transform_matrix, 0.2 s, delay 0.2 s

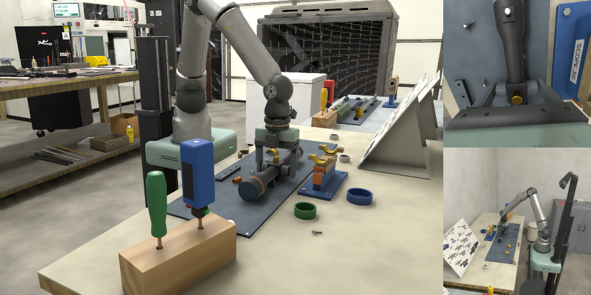R 450 -182 26, 0 1 -100, 100 0 0, 87. Base. Camera 791 -1048 378, -49 82 -30, 86 51 -2
matrix: 0.003 1.000 0.004 0.450 1.000 -0.003 0.006 -0.182 0.006 0.004 -1.000 0.026; gripper: 0.087
base: 0.000 0.000 0.000

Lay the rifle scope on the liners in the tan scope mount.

matrix: 0.003 1.000 0.004 0.450 1.000 -0.003 0.005 -0.182 0.005 0.004 -1.000 0.026; gripper: 0.068
